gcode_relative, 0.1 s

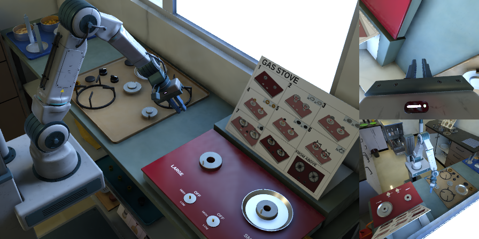R 553 -66 106, 38 -37 -85, -62 58 -53, 14. Base. Camera -189 -1023 1114, 46 60 -66, 79 -61 0

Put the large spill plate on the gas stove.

G91 G1 X2.8 Y24.5 Z-1.2 A0.3 B0.5 C3.5 S12.9
